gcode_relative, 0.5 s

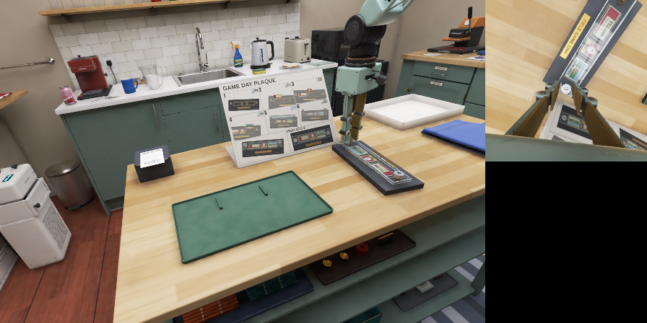R 987 -4 65, 0 0 -100, -25 97 0, 37. Camera 331 615 464, 83 -26 -50, -34 -94 -9

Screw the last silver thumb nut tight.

G91 G1 X-0.3 Y-0.1 Z58.6 A0.0 B0.0 C0.0 S59.9
